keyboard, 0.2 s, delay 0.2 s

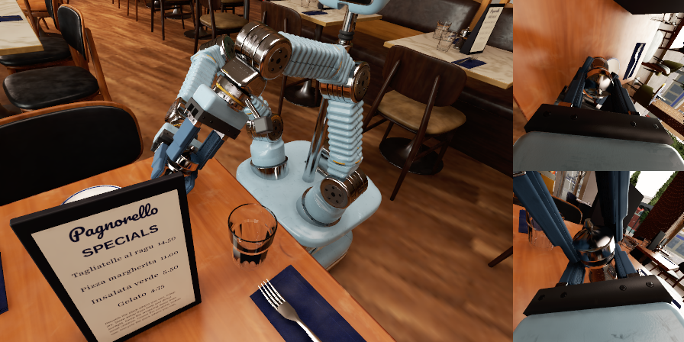R -121 358 386, 10 -1 -99, -80 -60 -7, 51. L -98 325 410, -55 77 -34, -63 -64 -44, 48. Camera 454, 5 65 76, 100 -8 0

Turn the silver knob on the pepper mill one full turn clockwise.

R> x10 L> d1 r1 k13 e18 l8 x10
